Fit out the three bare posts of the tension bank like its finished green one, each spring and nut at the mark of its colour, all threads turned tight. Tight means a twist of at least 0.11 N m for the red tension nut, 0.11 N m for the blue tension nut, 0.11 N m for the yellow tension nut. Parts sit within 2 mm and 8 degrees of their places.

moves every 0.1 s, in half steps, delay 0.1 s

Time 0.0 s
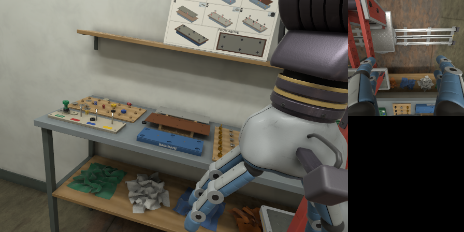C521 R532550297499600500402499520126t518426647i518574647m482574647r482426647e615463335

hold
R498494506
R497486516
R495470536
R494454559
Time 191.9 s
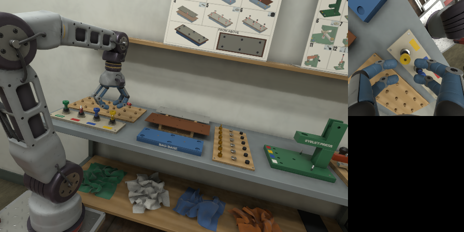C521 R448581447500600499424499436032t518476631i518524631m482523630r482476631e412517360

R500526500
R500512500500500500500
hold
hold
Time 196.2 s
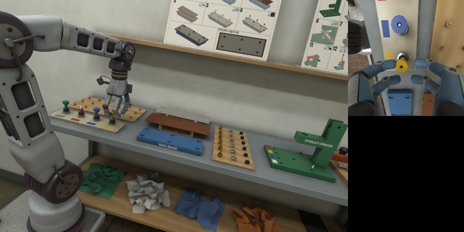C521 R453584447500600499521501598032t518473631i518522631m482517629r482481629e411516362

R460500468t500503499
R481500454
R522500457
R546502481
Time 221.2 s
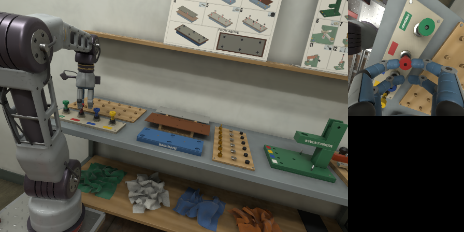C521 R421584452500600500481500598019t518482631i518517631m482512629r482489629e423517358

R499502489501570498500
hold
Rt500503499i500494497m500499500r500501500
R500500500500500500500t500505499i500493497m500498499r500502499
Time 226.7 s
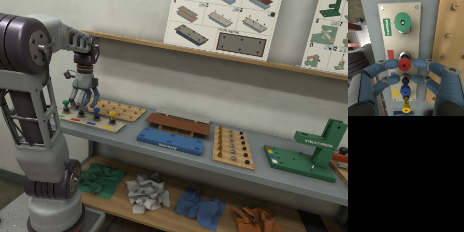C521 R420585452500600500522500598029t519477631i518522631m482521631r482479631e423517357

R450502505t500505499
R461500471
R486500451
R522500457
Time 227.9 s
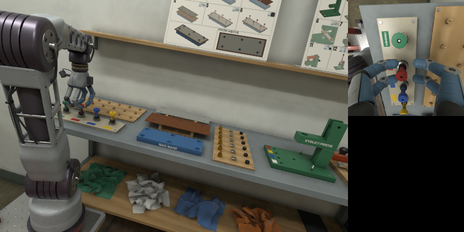C521 R414585453500600500522500598026t519479631i518521631m482521630r482477631e425516361

R532500460
R549502491m500495499
R543500529m500495499
R519500546m500498500
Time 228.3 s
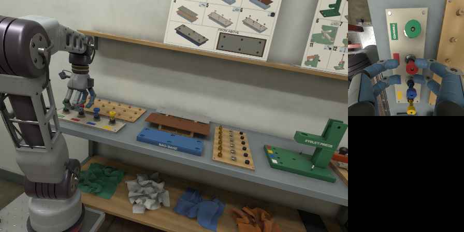C521 R420585450500600500521500598027t519479630i518523631m482521631r482479631e423518355

R479502546
R455500521
R451502489t500506498
R471498459
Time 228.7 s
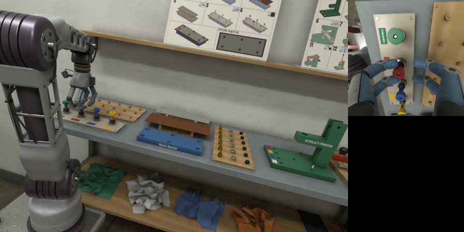C521 R416585454501600500521500598026t519479631i518521631m482521631r482479631e425516361

R501500452
R533500469
R546500500t500499500m500495498
R539500521
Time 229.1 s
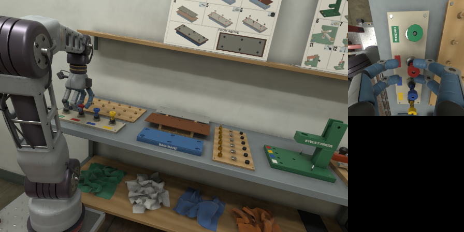C521 R416585448500600501521499598026t519480630i518522631m482522631r482479631e426518353

R527500515
hold
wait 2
R499498502t500501500i500498500m500498500r500502500
Rt500505500i500495500m500495500r500505500
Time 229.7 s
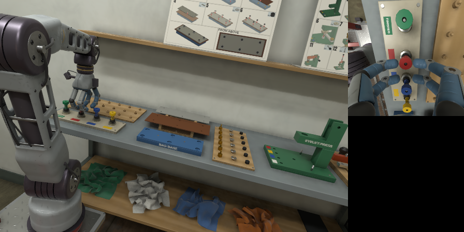C521 R421585450500600500522500598026t519479630i518521631m482521630r482479631e423517356

Ri500495500r500505500
R500502500500506500500t500504500i500495500m500495500r500505500
R497502495500540500500t500499500i500499500m500499500r500501500
R495502490500578500500t500504497i500492496m500494497r500506496
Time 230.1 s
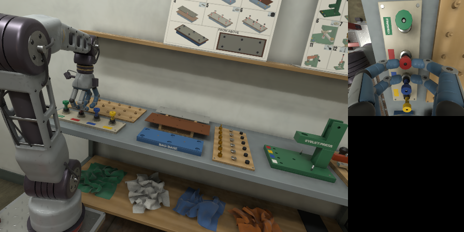C521 R421585450500600500523500597020t519481631i518518631m482516630r482484631e423517356

R492502487500600500500t500509495i500486492m500488493r500512493
R490500486498604499500t500513493i500482489m500484490r500516490
R489500488498606499500m500488493r500512493
R486500491500606500500t500513493i500480489m500491496r500509496
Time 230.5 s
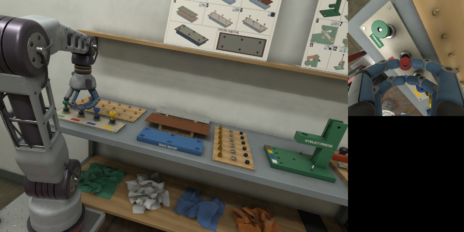C521 R419585448500600500580500559017t519483630i518516630m482507625r482494625e424518354

R485498493500606500500t500513494i500481490
R484498497500604500500t500512495i500481491m500492497r500508497
R485500501500606500500t500510495i500483492m500493497r500507497
R486500504500600500500t500509495i500485493m500496498r500504498
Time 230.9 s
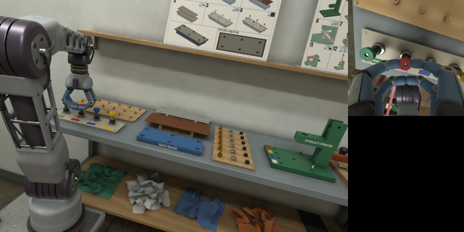C521 R416585447500600500600500500017t519483630i518516630m482506627r482494626e425518353

R491500503500566500500t500507496i500488494m500498499r500502499
R496500501500528500500t500506497i500490496m500501500r500501500
Rt500506498i500491497m500501501r500499501
Rt500505498i500492497m500502501r500498501
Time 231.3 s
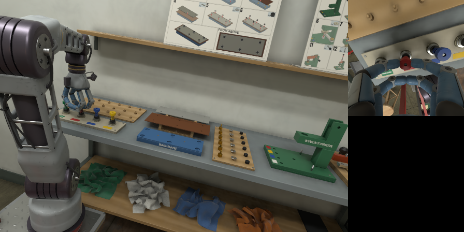C521 R414585447500600500589500454018t518482631i518517631m482507627r482494627e426518354

hold
R498502499500512500500i500492497m500502501r500498501
R495502503500534500500
R494502504500550500500m500501500r500499500
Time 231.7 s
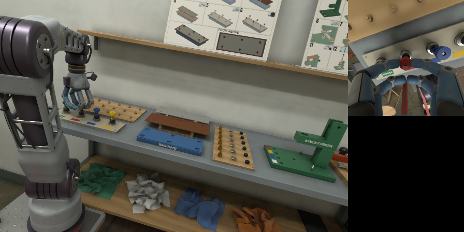C521 R414585448500600501584500446019t518482631i518517631m482509628r482491628e427518354

R492502504498556499500t500506497i500491496m500499499r500501499
R493502502498544499500
R494500500500524500500
Rt500506497i500489495m500498499r500502499
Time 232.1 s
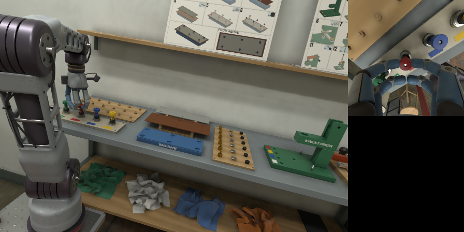C521 R413585448501600500566500425018t518482631i518517631m482509628r482492628e427518355

Rm500498499
hold
Rt500505498i500492496
Rt500502499i500497499m500500501r500501500
Rt500499500i500500501m500501500r500499500
Ri500501500
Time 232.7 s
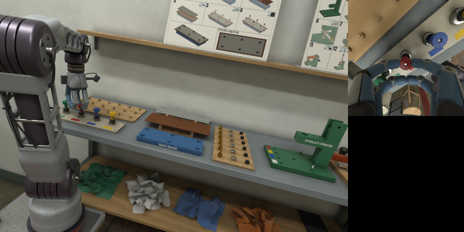C521 R413585448500600500565500424020t518482631i518518632m482508628r482493627e427518355

R500498500t500499500m500502500r500498500
Rt500499500i500501499m500502500r500498500
R500498500t500497499i500503499m500504500r500496500
R500486500t500494500i500506499m500510501r500490501
R503466499t500492501i500508499m500513502r500486502
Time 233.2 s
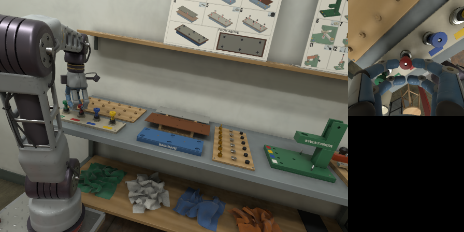C521 R413584448500600500565500424025t518479631i518520631m482511627r482490627e427518355

R513442498t500496501i500505500m500512503r500488503
R524424497t500499500i500501500m500508502r500492502
R528416498t500501499
R524418497r500498501
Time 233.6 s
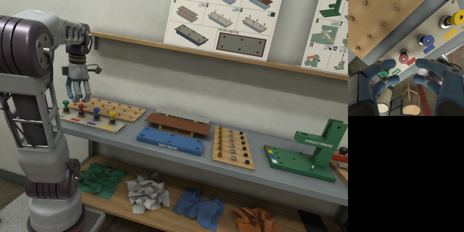C521 R416572448500600501565500424035t518474631i518526631m482524630r482477630e425518354

R515436499
R506460500
R500482500r500499500
hold
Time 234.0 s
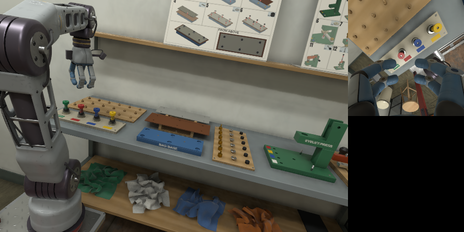C521 R419561448500600501565500424034t518475631i518525631m482524630r482476631e424518355

hold
hold
hold
hold
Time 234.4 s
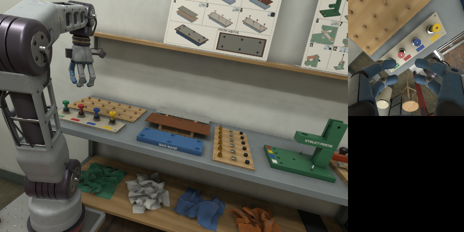C521 R419560447500600500565500424034t518475631i518525631m482524630r482475631e424518355

hold
hold
hold
hold
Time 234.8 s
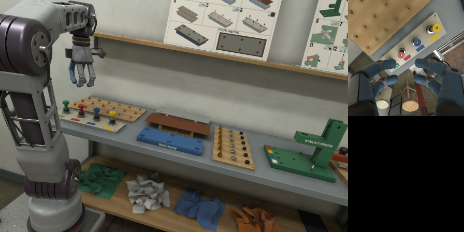C521 R419560447500600500565500424034t518475631i518525631m482524630r482475631e424518355

done
